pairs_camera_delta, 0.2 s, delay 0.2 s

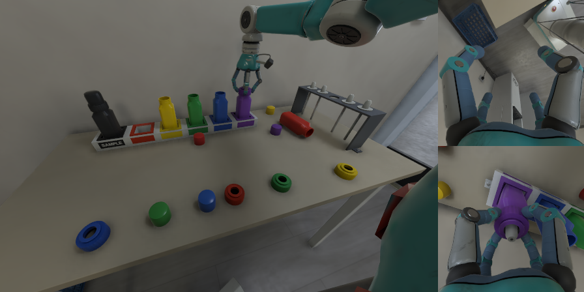R 107 -229 594, -2 78 63, -99 -8 7, 44, tips 0 -28 122, 29 0 122, 0 30 123, -28 0 122. L -425 49 -34, 0 79 61, 81 -36 47, 100, tips 0 57 123, 57 0 123, 0 -57 123, -57 0 123. Base. Head -36 38. Camera 344, 0 -79 -62

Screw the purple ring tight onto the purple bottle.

R: position x=+0 y=+1 z=+1 rotation rx=-1.1 ry=+34.5 rz=+28.4 grip=-15 thumb thumb_x=+0 thumb_y=+34 thumb_z=-21 index index_x=-44 index_y=+0 index_z=-31 middle middle_x=+0 middle_y=-46 middle_z=-34 ring ring_x=+44 ring_y=+0 ring_z=-32 | L: position x=+0 y=+0 z=+0 grip=+1 thumb thumb_x=+0 thumb_y=+0 thumb_z=+0 index index_x=+0 index_y=+0 index_z=-1 middle middle_x=+0 middle_y=+0 middle_z=-1 ring ring_x=+0 ring_y=+0 ring_z=-1 | head pan=+0.0 tilt=-0.2
